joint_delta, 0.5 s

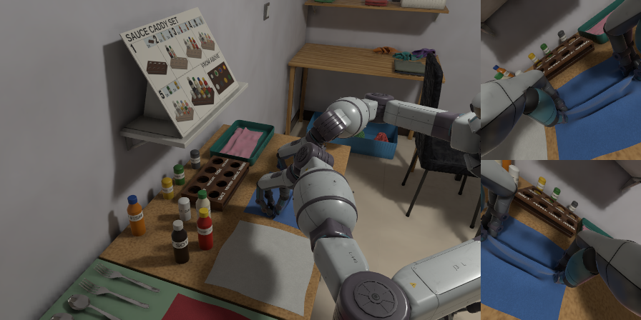R joints 115 42 -74 119 -130 91 -106, 736 -76 22, 0 1 -100, 100 -4 0, 0, tips 21 40 155, 30 60 154, 6 61 155. L joints 121 48 -81 119 54 -82 69, 742 113 22, 0 0 -100, -100 4 0, 0, tips 21 -40 156, 30 -61 154, 6 -61 155. Torso joints 261. Base. Camera 525 982 768, 30 -79 -53, -94 -35 0

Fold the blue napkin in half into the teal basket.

R497500497498493496500501t504538485i499482492m501491495 L497500497498493503501500t504462486i499517492m501509495 B500500500
